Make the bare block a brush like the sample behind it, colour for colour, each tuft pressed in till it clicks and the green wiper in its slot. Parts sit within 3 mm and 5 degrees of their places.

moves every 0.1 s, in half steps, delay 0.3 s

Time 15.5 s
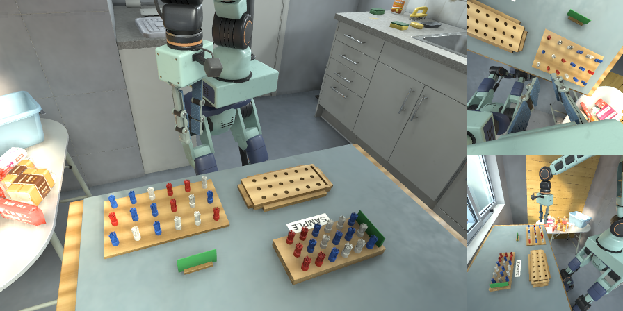C539 R483590378499600501448500415030e491481457

R532558482500488500500
R519538488
R508520494497498500500
R502510499
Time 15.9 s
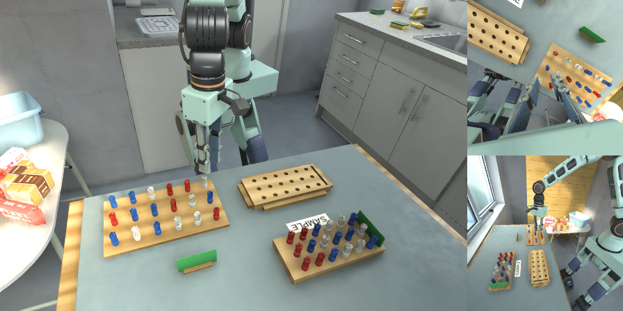C539 R493606372500600501457501410030e490487446

R500506500
hold
hold
hold
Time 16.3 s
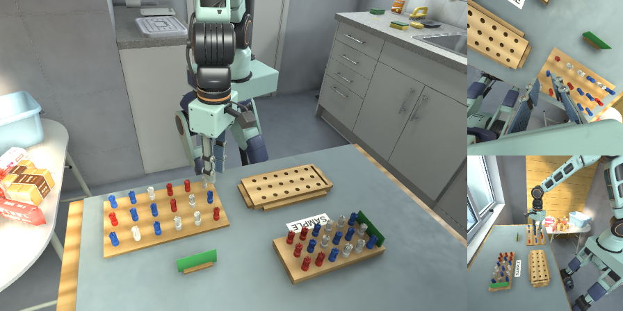C539 R493608372500600500457500410030e490488444

R489530496
R479560493
R484572492
R495566497
R500552500
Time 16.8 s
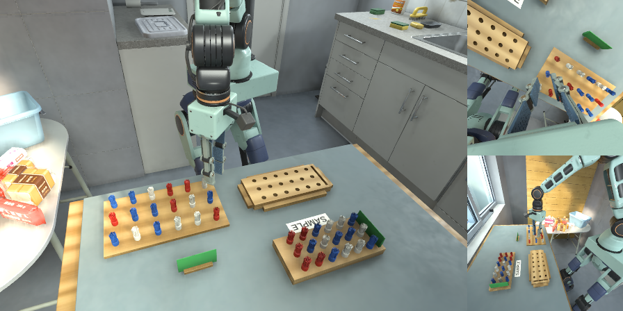C539 R491615371500600500457500410030e489491441

R500536500
R500518500
R501508502
hold
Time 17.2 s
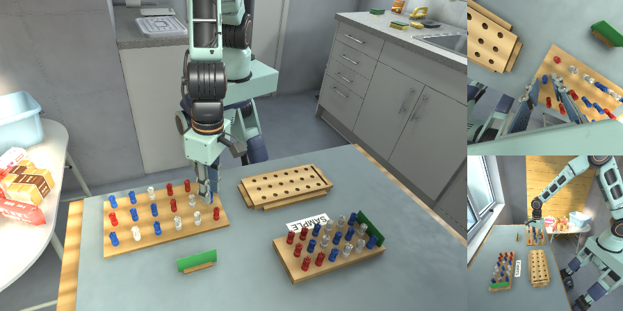C539 R490626371500600500457500410030e487496434

R500500500
hold
R500500500500500500470
R500500500
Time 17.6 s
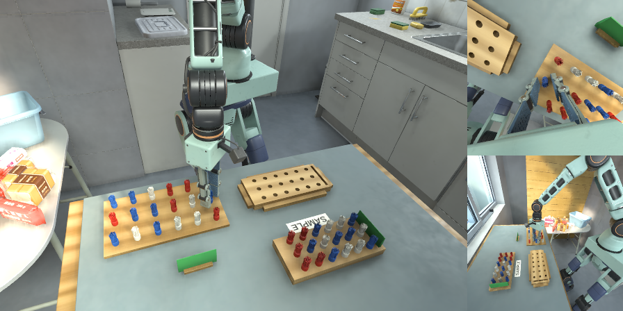C539 R490627371500600500457500410030e487496434

hold
hold
hold
hold
hold
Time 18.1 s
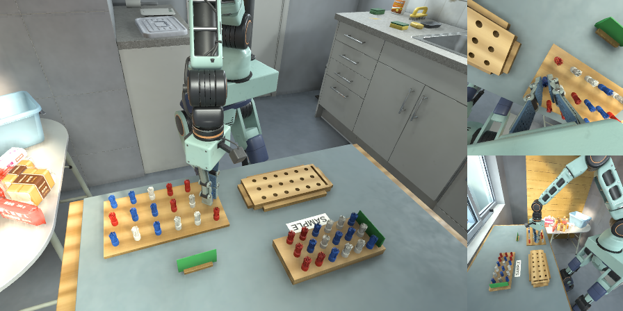C539 R490627371500600500457500410013e487496434

hold
R500470500
R501442502
R516438510
